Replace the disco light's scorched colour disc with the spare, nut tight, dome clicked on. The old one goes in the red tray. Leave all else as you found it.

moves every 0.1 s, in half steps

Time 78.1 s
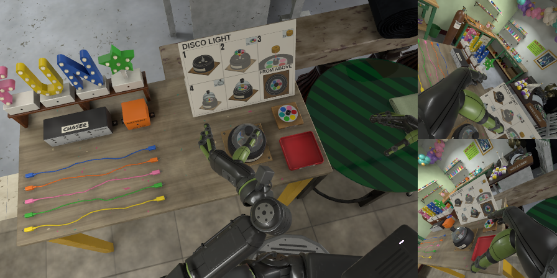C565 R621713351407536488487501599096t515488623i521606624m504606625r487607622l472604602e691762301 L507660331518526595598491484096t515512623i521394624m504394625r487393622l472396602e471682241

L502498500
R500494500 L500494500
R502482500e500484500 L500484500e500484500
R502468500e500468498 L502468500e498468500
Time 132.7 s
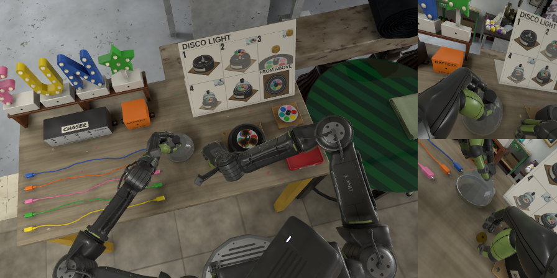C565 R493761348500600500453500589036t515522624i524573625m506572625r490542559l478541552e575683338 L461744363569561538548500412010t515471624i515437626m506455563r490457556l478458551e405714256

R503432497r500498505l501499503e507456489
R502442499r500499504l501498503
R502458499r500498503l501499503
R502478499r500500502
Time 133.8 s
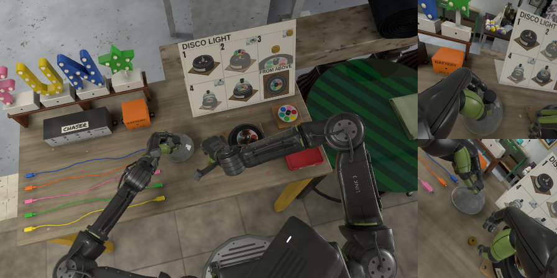C565 R493748348500600500453500588036t515521624i523573625m506573625r490540566l479539559e578675336 L461744363569561538548500412010t515471624i515437626m506455563r490457556l478458551e405714256

Rt500479501i496522501m499476477
Rt500472499i493527498m500474458
Rt500476497i496521496m498487462
Rm501496476
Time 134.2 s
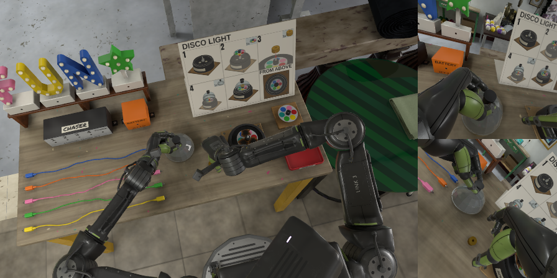C565 R493749348500600500453500588065t515493624i518603625m505544584r490540566l479539559e578675336 L461744363569561538548500412010t515471624i515437626m506455563r490457556l478458551e405714256

Ri497503499m501499491
Rm501499496
Rt500501500i498499500
R510490502499502504500t500512501i499489501
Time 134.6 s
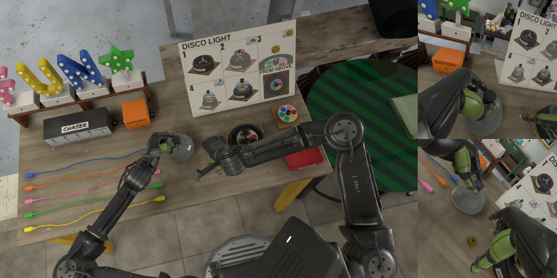C565 R493749348500600500453500588071t515488623i515604624m506544574r490540566l479539559e578675336 L461744363569561538548500412010t515471624i515437626m506455563r490457556l478458551e405714256

R523480507497508514500t500516501i500484501
R538472515495512521500t500514500i500487500
R549470520494514527500t500513500i500488500
R553472519493516529500t500514500i500487500
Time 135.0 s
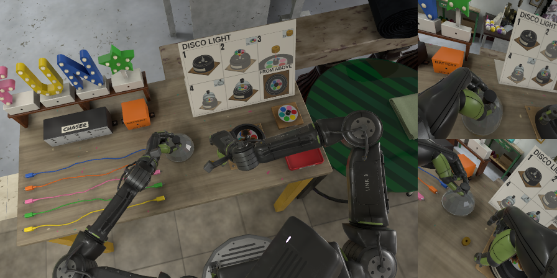C565 R499743351485599497461497592043t515506624i515586625m506544574r490540566l479539559e591676337 L461744363569561538548500412010t515471624i515437626m506455563r490457556l478458551e405714256

R553478519493516529500t500506500i500496500e587512496
R555484521493516531500t501511499i501491499m500500498r500500498l500501499
R556490524493516531500t500503500i500497500m500499500r500500499l500501500
R558496524493516531500t500502500m500500501r500500501l500500501
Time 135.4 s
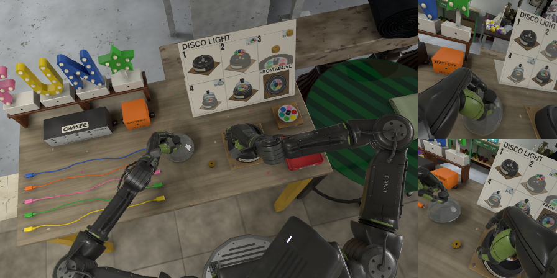C565 R510740356462592495474494596026t515518624i516575625m506543573r490540565l478539559e610681336 L461744363569561538548501412010t515471624i515437626m506455563r490457556l478458551e405714256

R560502524493516529500t500504500i500494500m500500501r500500501l501500500
R560506523493516529500t501513498i501485497m500500497r500500497l501500498e580544474
R560508523493516531500t500499500i500501500m500501500r500500499l501500500e578542467
R560510524493518531500i499507501m500500501r500500501l500500501
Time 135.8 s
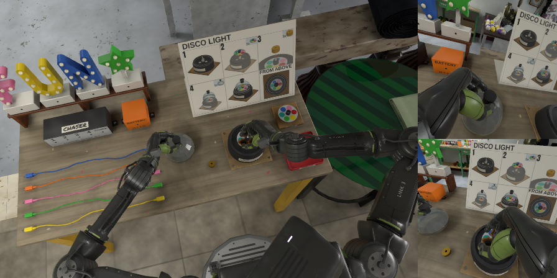C565 R522741361441581497488495599015t516525623i516567624m506543572r490540564l479539558e629690330 L461744363569561538548501412010t515471624i515437626m506455563r490457556l478458551e405714255

R558512522491516529500t499493501
R551510520494514525500
R538506515495510519500
R521502507497506512500
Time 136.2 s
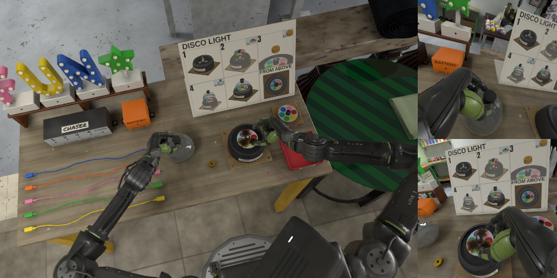C565 R532742366427568500499499600026t515518624i515575625m506543574r490540566l479539560e641699322 L461744363569561538548501412010t515471624i515437626m506455563r490457556l478458551e405714255

R510500502
hold
R500498498
hold
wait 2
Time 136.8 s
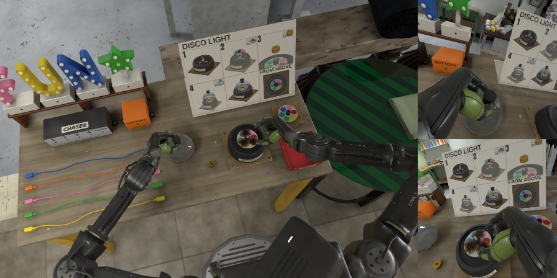C565 R533743366426567500500500600026t515518624i515575625m506543574r490540566l479539560e642700321 L461744363569561538548501412010t515471624i515437626m506455563r490457556l478458551e405714256

R499498498
hold
hold
R500498500t500502500i500499500
R492506498t500505500i500495500
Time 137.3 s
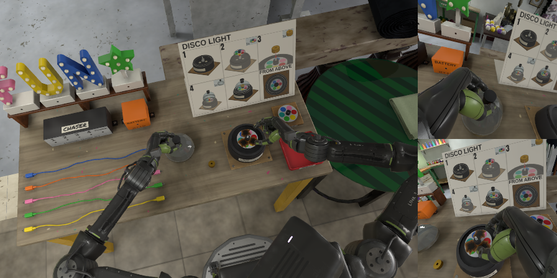C565 R533743366426567500500500600026t515518624i515575625m506543574r490540566l479539560e641700321 L461744363569561538548501412010t515471624i515437626m506455563r490457556l478458551e405714256

R484514496t500505500
R480516497t500504500i500495500
R480516497t500504500i500495500
R480516497i500495500e480508516
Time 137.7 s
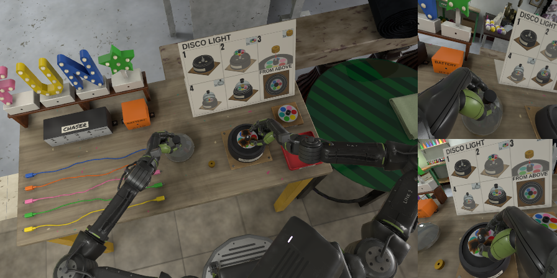C565 R529746366426567500500500600018t515523624i515570625m506543574r490540566l479539560e638703324 L461744363569561538548501412010t515471624i515437626m506455563r490457556l478458551e405714256

R482514498t500503500i500495500e482504514
R490508498t500504500i500495500
Ri500495500
Rt500504500i501494500
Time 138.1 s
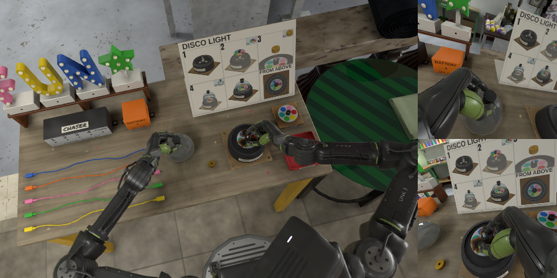C565 R526749366426567500500500600011t515528624i515564626m506543574r490540566l479539560e635704326 L461744363569561538548500412010t515471624i515437626m506455563r490457556l478458551e405714256

Rt500504500i501494500
Rt500504500i500499499
Rt500504500
R501498496t499500500i500496499
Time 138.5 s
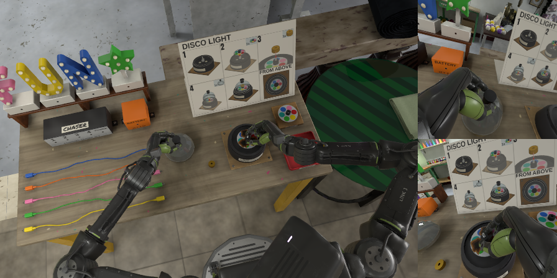C565 R526749366426567501500500600006t515532624i516561626m506543574r490540566l479539560e635704326 L461744364569561538548501412010t515471624i515437626m506455563r490457556l478458551e405714256

Rt500503499i501491499m500500499r500500499l500500499
R500496498t501507498i502487497m500500497r500500497l500500497
R500482498t501510497i502485496
R501466496t501510497m500500497r500500497l501501497
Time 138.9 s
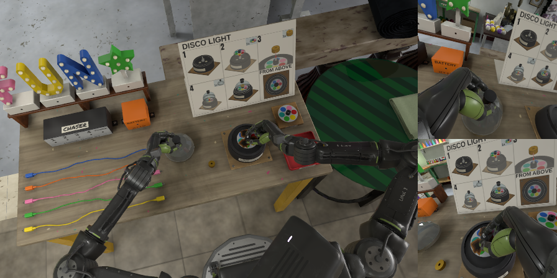C565 R526748366426567501500500600004t515533624i516559626m506544572r490540564l478539557e635703326 L461744364569561538548500412010t515471624i515437626m506455563r490457556l478458551e405714256

R503458495i502487496m500500497r500500497
R507458496m500500497r500500497l501501498
R526468494500500498500i502487495m500500497r500500497l500500498
R553480494499500494500m500500497l500500498
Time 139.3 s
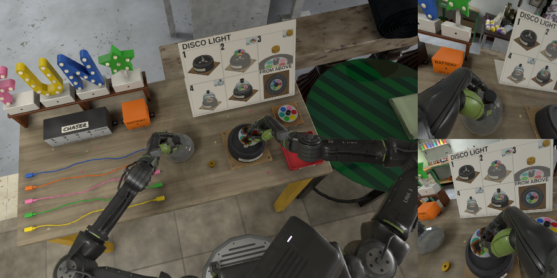C565 R527740366426567500500499600004t515532624i516559626m506544569r490540561l479541555e638698324 L461744363569561538548501412010t515471624i515437626m506455563r490457556l478458551e405714255

R580492490498500491500i502489496m500500497r500501497l500500498e558480448
R599498489500500490500e563484433
R606502488501500488500m500500497r500501498l500501498
R604504488499500487500
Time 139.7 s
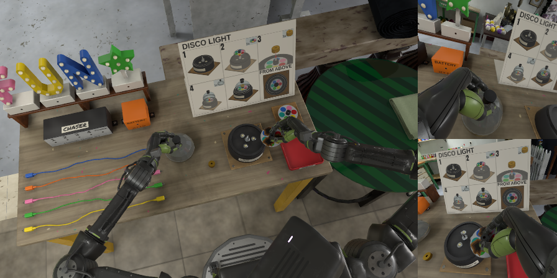C565 R548739363432573501500499600004t515532624i516558626m507544565r490541557l479541552e652696310 L461744363569561538548501412010t515471624i515437626m506455563r490457556l478458551e405714255

R604506488499500487500
R599514489501500486500t502511497m500501499r500501499
R580542490501498488500
R559568493
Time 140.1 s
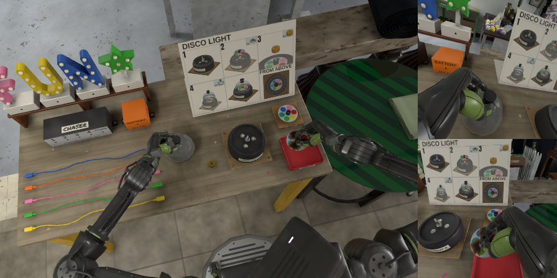C565 R569744361439579501500499600005t515532624i516558626m507545563r490542556l478542551e662699293 L461744363569561538548501412010t515471624i515437626m506455563r490457556l478458551e405714256

R534572496499500496500r499501499
R511558496
R500534498
hold
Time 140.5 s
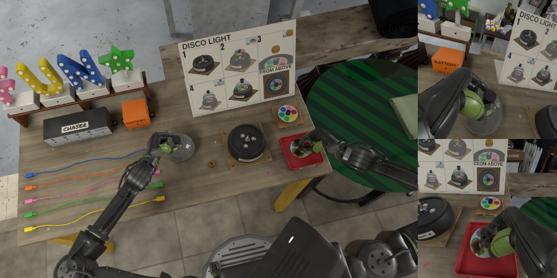C565 R574757360440580500500500600005t515532624i516558626m507545563r490542556l478542551e662701291 L461744364569561538548501412010t515471624i515437626m506455563r490457556l478458551e405714256

hold
hold
hold
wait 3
R498514500
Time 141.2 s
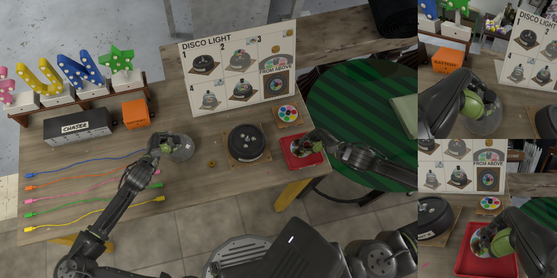C565 R574757361440580500500500600005t515532624i516558626m507545563r490543556l478542551e662701291 L461744363569561538548501412010t515471624i515437626m506455563r490457556l478458551e405714256

R498528501
R498528500
R499520498t503512497
R500514498
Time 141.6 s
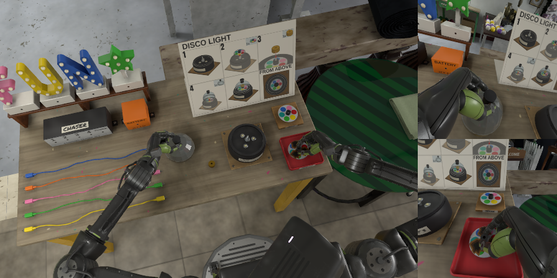C565 R573763361440580500500500600005t516532624i516558626m507545563r490543556l478542551e661702294 L461744364569561538548500412010t515471624i515437626m506455563r490457556l478458551e405714256

R500512498
hold
Rt500511497
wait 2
R500500498t500505498i501495498
R500496500t501500500i500499500
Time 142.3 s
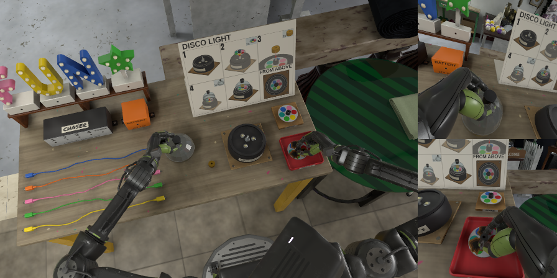C565 R573764361440580500500500600005t517531624i516559626m507545563r490543556l478542551e661702294 L461744363569561538548501412010t515471624i515437626m506455563r490457556l478458551e405714256

R500496500500500500500t500498500i500502500
R500492498t500496500i499504500
R505472495501508504500t499490500i499512500m500500502r500499502l500499501
R511450498504516511500t499487500i499516500m500500504r500498506l501497503
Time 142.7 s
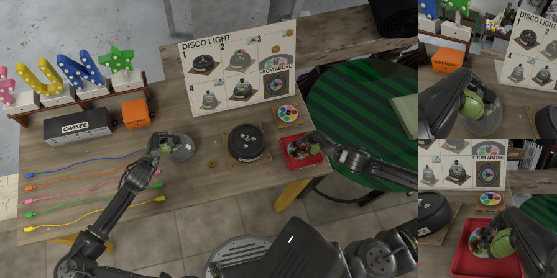C565 R574762361439579502503500600013t517526624i515564626m507545563r490542556l478541551e662702293 L461744364569561538548500412010t515471624i515437626m506455563r490457556l478458551e405714256

R510446517505520515500t499492500i500512500m500499504r500499505l501498505
R507456541504524517500m500499508
R500480568504526517500i500501500r500500502l500500502e487496538
R498500588502526517500t499500500m500500505r500500502l500500502e474496558
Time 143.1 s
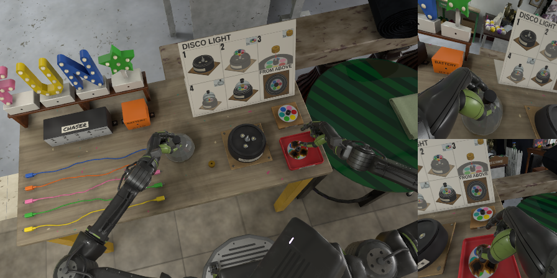C565 R575753368432572514518498598027t516518624i515576626m507543571r490541561l479539556e661702294 L461744363569561538548501412010t515471624i515437626m506455563r490457556l478458551e405714256

R495508591502526517500r500500502e467504562
R496508587504526517500r500500502l501500502e469512554
R496504569505520514500r500500502
R497502549504514509500r500500502l500500502
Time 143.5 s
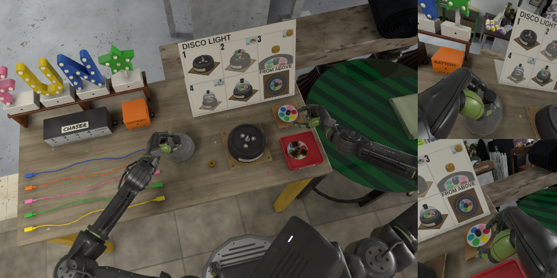C565 R574755388428563528536499593027t515518624i515576626m507544574r490541564l479539558e655703306 L461744364569561538548500412010t515471624i515437626m506455563r490457556l478458551e405714256

R500500525501508504500
R501498506500504502500r500499501l500500501
hold
hold
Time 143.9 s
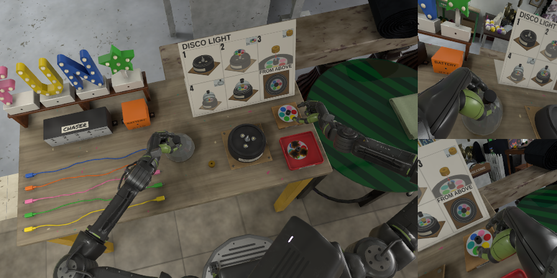C565 R574755394427560533541500591027t515518624i515576626m507544574r490540566l478539560e653704308 L461744363569561538548501412010t515471624i515437626m506455563r490457556l478458551e405714256

R491506502t500505500i500494500
R482514506
R479516509t500505500i500493500
R482516508t500504500i500493500
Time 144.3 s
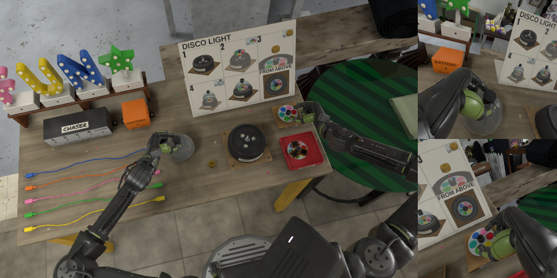C565 R571758395427560533541500591019t515523624i515570626m507544574r490540566l478539560e651706311 L461744363569561538548500412010t515471624i515437626m506455563r490457556l478458551e405714256

R482514506t500504500i500493500
R484514507t500504500i500493500
R489506504t500505500i501493500
Rt500505500i501493500
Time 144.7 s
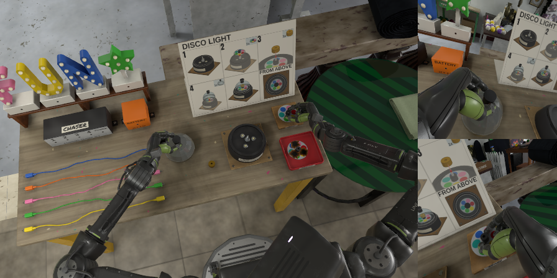C565 R567761397427560533541500591011t515527625i515562626m507544574r490540566l478539560e648708314 L461744363569561538548501412010t515471624i515437626m506455563r490457556l478458551e405714256

Rt499505500i500498499
Rt500505500
Rt500505500
R500500498t500502499i501495499
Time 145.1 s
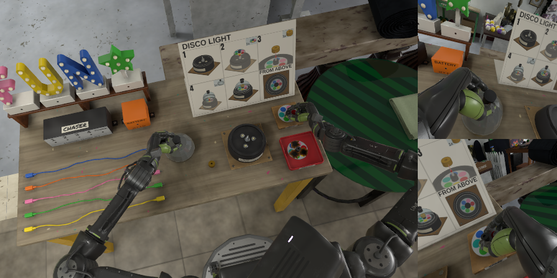C565 R567761397427560533541500591005t516532625i515562626m507544574r490540566l478539560e648708314 L461744363569561538548501412010t515471624i515437626m506455563r490457556l478458551e405714256

Rt500505498i502490498m500500499r500500499l501500499
Rt500510497i502486496m500500497r500500497l501500497
R500496498t500511496i502486495
R500480498m500500497r500500497l501500497
